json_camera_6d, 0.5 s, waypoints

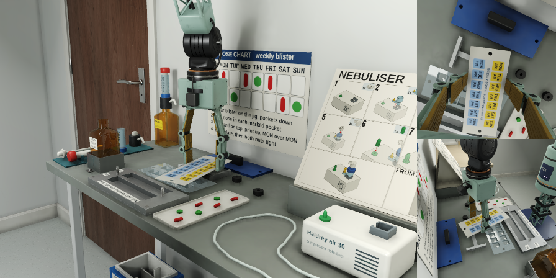R -15 62 1187, 1 97 25, 84 13 -53, 99. Camera 408, 0 -97 -24
{"arm": {"position": [-0.015, 0.062, 1.187], "rotation": [0.546, -0.213, 0.810, 0.838, 0.133, -0.529], "gripper": 0.099}}

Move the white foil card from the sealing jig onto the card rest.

{"arm": {"position": [-0.024, 0.050, 1.249], "rotation": [-0.176, -0.254, 0.951, 0.984, -0.053, 0.168], "gripper": 0.098}}
